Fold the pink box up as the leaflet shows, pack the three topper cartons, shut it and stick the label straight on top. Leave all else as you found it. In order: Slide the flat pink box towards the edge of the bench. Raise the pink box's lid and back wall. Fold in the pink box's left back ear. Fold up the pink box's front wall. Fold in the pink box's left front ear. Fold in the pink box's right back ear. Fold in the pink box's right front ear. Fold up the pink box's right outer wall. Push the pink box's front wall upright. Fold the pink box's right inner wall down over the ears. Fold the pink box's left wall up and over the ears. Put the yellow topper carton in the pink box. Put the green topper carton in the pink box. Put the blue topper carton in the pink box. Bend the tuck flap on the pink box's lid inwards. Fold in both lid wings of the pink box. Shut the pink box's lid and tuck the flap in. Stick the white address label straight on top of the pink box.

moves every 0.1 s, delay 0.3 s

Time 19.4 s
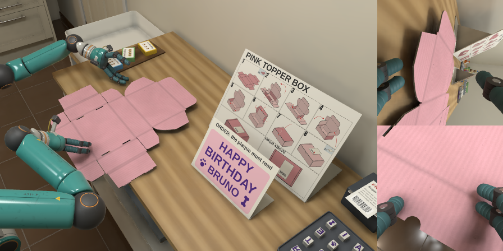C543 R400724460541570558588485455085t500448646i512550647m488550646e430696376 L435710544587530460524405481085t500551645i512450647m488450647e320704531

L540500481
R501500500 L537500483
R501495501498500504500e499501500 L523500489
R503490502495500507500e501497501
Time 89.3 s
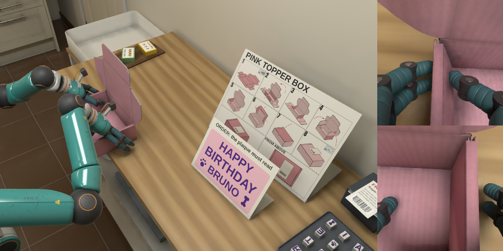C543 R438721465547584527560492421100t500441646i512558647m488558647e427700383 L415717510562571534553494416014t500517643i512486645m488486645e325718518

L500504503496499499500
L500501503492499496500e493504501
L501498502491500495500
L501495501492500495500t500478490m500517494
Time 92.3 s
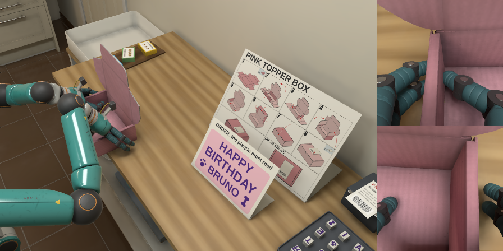C543 R438721465546585526560491421100t500441646i512558647m488558647e427700383 L415719510562561550554514417005t500510642i512487646m488490646e324718520

R523500515 L506506506
R520500514e501491507 L513506511
R520500514e501491507 L519506514
R522500515e499492509 L521506516
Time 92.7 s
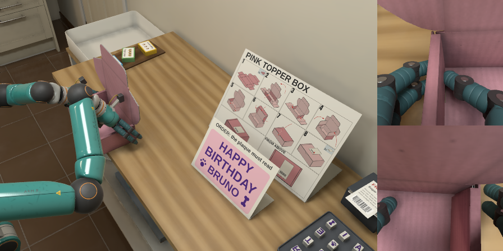C543 R446719471547585523560488421100t500440646i512558647m488558647e427697388 L415719511562560550554514417005t500511642i512488646m488490646e324718520

R519501513e498494509 L519506514
R514501510e499495507 L515506511
R508502505 L508506506
R503501502 L502506503
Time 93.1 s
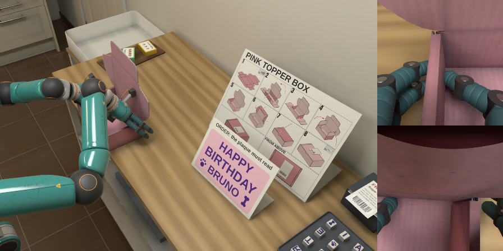C543 R455718477547585522560487421100t500441646i512558647m488558647e427692393 L424719517562560550554514417005t500511642i512488646m488490646e328715520

hold
hold
hold
hold
hold
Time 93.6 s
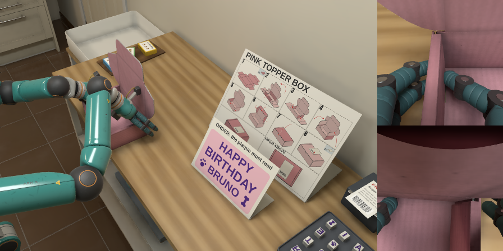C543 R457719478548585523560487421100t500441646i512558647m488558647e427691394 L426719518562560550554514417005t500511642i512488646m488490646e329715519

R500502501
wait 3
L500500500500500500500
hold
L501501501t500493498m500507497
hold
L499501500
hold
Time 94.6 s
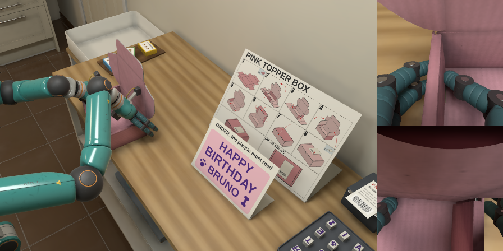C543 R457719478548585523560488421100t500441646i512558647m488558647e427692394 L426719518562561550554514417005t500511643i512488646m488490646e329714519

L499502501t500496499i500505499m500504499
L499505501t500500499i500501500m500501500
L499506501t500502500i500499500m500498500
Lt500503500i500497500m500497500
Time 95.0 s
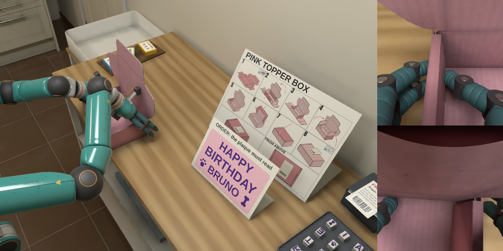C543 R457719478548585523560487421100t500441646i512558647m488558647e427691394 L426719518562560550554514417005t500511643i512488647m488490646e329715519

Lt500504500i500496499m500496499
Lt500509501i500490499m500490500
Lt500516502i500487500m500485501
Lt500512502m500487501
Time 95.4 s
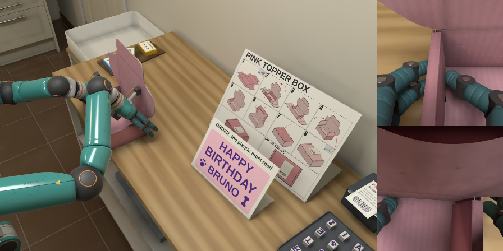C543 R457719478548585523560487421100t500441646i512558647m488558647e427691394 L426720518562561550554514417010t500514643i512486647m488488646e329715519

Li500493500
Lm500496500
Lt500501500
Li500499500
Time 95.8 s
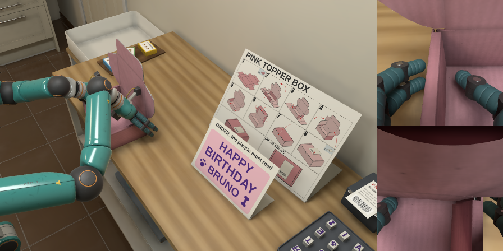C543 R457719478548585523560487421100t500441646i512558647m488558647e427692394 L426720518561561550554514417036t500527645i512474647m488475647e329715519

R499499499
R496496497
R493494495
R492493494 L500503501
R494494496 L496499499
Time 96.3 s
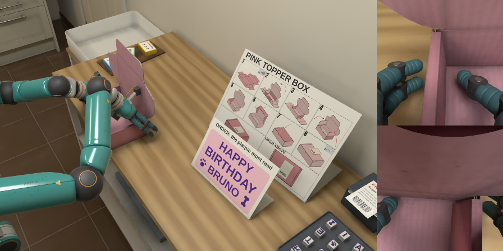C543 R457718478548585523560487421100t500441646i512558647m488558647e427692394 L426720518561561550554514417039t500529645i512472646m488472647e329715519

L491491496
L491489495
L495493497
hold
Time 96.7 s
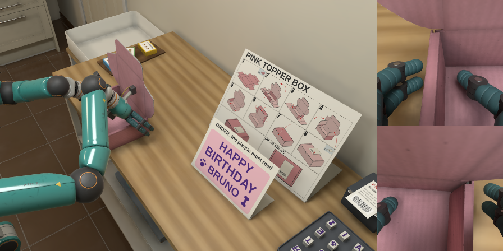C543 R454716476548585523560487421100t500441646i512558647m488558647e427691393 L425719517561561550554514417039t500529645i512472646m488472647e329715519

L500500500
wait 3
R500500500 L500500499
hold
L500500499
hold
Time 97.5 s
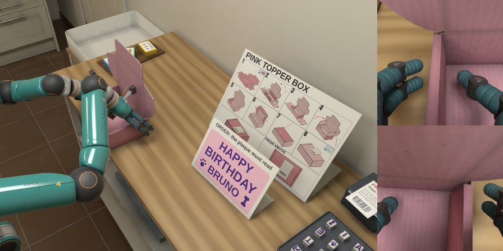C543 R454716476548585523560487421100t500441646i512558647m488558647e427691393 L423716516562560550554514417039t500529645i512472646m488472647e328715520

hold
R500499500 L500499500
R500492500e494504503 L500492500501500500500e501506488
R500482500501500499500e487503507 L500481500501500499500e502510471
R500473500e482497508 L500473500501500499500e502505462
R500469500501500499500e479491510 L500469500501500499500e504498459
R500471500e479488509 L500470500501500499500e503492462
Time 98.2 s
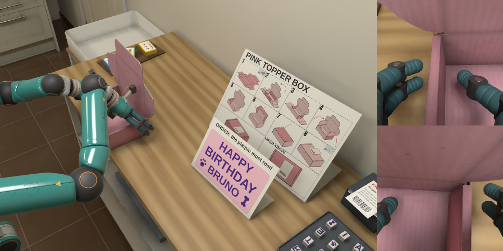C543 R454713476548585523560488421100t500441646i512558647m488558647e425692395 L423713516563560550553514417039t500529645i512472646m488472647e329717514

R500475500500500499500e480485506 L500475500e501487466
R499478500e479483505 L500478500e499484468
R499482500e477484505 L500482500e497483467
R500488500e474485505 L500487500e496483464
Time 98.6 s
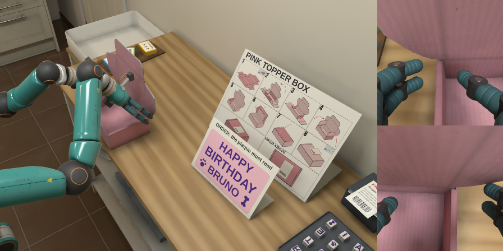C543 R454699476549584524560488421100t500441646i512558647m488558647e416686398 L423700516564558551553514417039t500529645i512472646m488472647e330713498

R500498500499500501500e472488504 L500497500499499501500e494485462
R500508500499500502500e478499505 L500507500499499502500e497495467
R500510500e489505504 L499509500e500502481
R500507500
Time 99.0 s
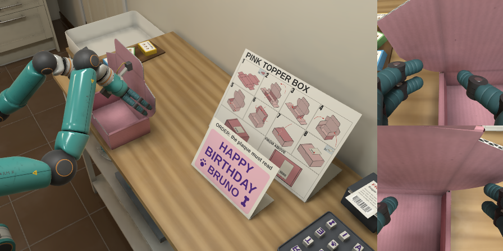C543 R454692476549584524560488421100t500441646i512558647m488558647e406679401 L423692516564558551553514417039t500529645i512472646m488472647e328706483

hold
L500496500
R499497496501500499500 L496499500500502501500t500506500i500495500m500494500
R498491484508497494500 L482499503503510506500t500514500i500486500m500486500
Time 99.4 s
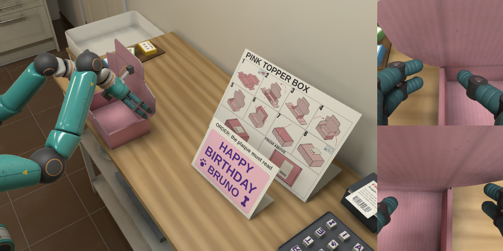C543 R454695476547585523560488421100t500441646i512558647m488558647e403681402 L423696516562560550554515417039t500529645i512472646m488472647e328706478

R497486471514494490500 L466499505507518510500t500522500i500478500m500478500
R498482462518492487500 L458500510509523513500t500525500i500473500m500474500
R501477459521491485500 L456500521509526515500t500520500i500477500m500477500
R504475458523490484500 L459501533510528516500t500515500
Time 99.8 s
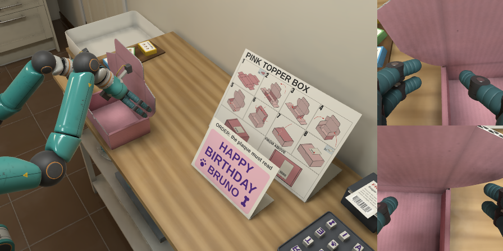C543 R453693472551580531562490422100t500441646i512558647m488558647e403689393 L418696517563562546544520413055t500537645i512465647m488465647e323709483

R506474458523490484500 L463501540510528517500t500509500
R508473458523490484500e484525437 L466501544510528517500
R509473458523490484500e481519438 L469500546510528517500t500502500
R509474458523490484500e478515440 L470501547510529517500i500499500
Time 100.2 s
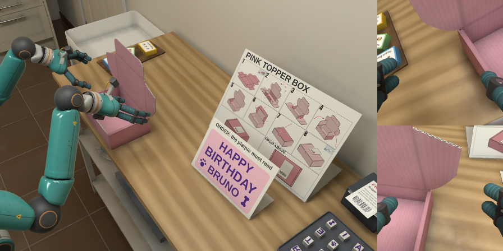C543 R453684457560558556570497428100t500441646i512558647m488558647e401701373 L402696525565569533508536407101t500559646i512441647m488441647e313709496

R509473458524490483500e478508442 L471501548510529516500
R508479467519493487500 L472502548510528516500t500499500
R505489483510497494500 L473501548511528516500
L473502548511528517500
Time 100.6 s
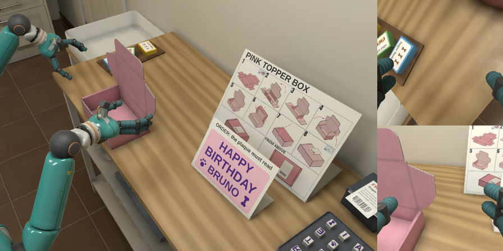C543 R456670438558516580581500441100t500441646i512558647m488558647e390710341 L386697547555582517455546424108t500564646i512439647m488439647e299696519

L473503549511529517500
L474502548510528516500
L474501548510528516500
L474502548511528517500
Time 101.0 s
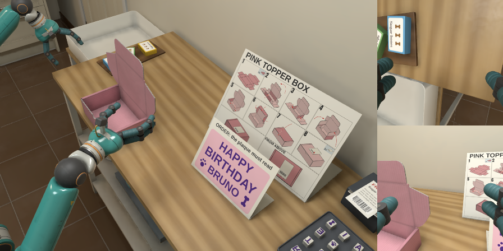C543 R458666431555500584584500445100t500441646i512558647m488558647e388710336 L375698568540591510419540457108t500563646i512438647m488439647e295680530

L474502548511529517500
L474502548511528516500
L474502549511528516500
L479502537509522513500
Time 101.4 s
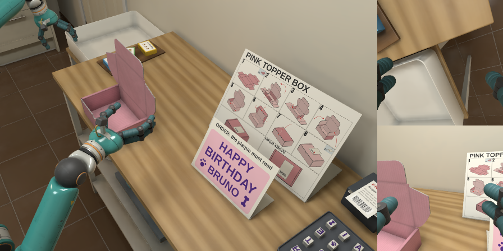C543 R458666431555500584584500445100t500441646i512558647m488558647e388710336 L365699586524597510403525495107t500563646i512438647m488439647e297668535

L490501517505511507500
R500500500
hold
hold
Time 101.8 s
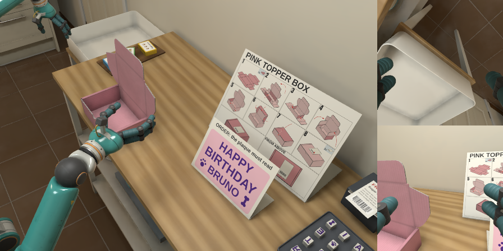C543 R458666431555500584584500445100t500441646i512558647m488558647e388710336 L354700605509598518406502535107t500563646i512438647m488439647e305654535

B500501499
B500503496
B500507491
B500512486
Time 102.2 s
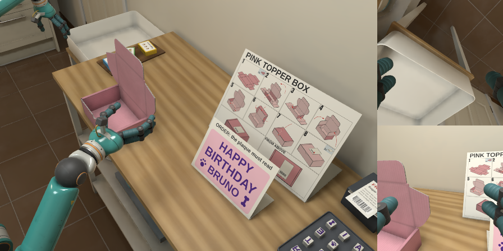C543 R458666431555500584584500445100t500441646i512558647m488558647e388710336 L354700606507598519407500537107t500563646i512438647m488439647e305654535

B500516481
B500519476
B500522472
B500525468
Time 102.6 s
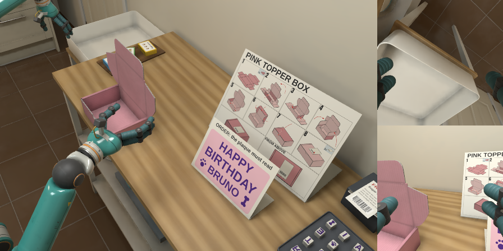C543 R457666430557500582582501443100t500441646i512558647m488558647e385710336 L357700607508598519408499539107t500563646i512438647m488439647e307654538

B501528465
B501531461
B501534458
B501535456
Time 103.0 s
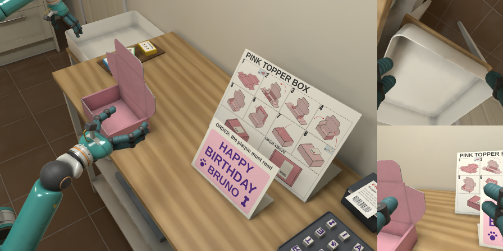C543 R454666425563500578578500437100t500441646i512558647m488558647e374710338 L368700610509598518412499547107t500563646i512438647m488439647e313654545

B501536454
B501538453
B501539452
B501539452
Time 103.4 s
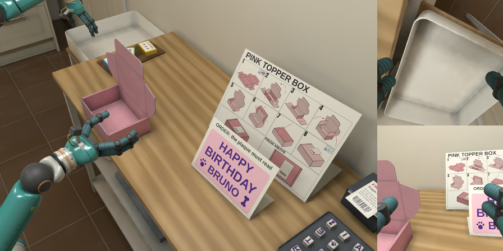C543 R447666418573500568568500427100t500441646i512558647m488558647e354710343 L388700613512598517419500559107t500563646i512438647m488439647e326654558

B501539451
B501538452
B501537453
B501536454
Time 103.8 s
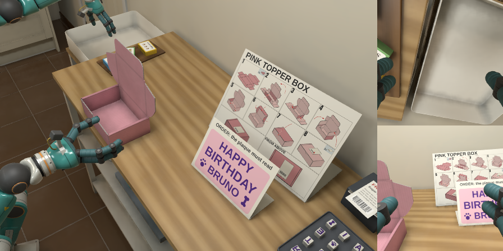C543 R440666413581500558558500419100t500441646i512558647m488558647e341710349 L407700613514598515427500568107t500563646i512438647m488439647e336654565

B501535456
B501533459
B501530463
B500527466
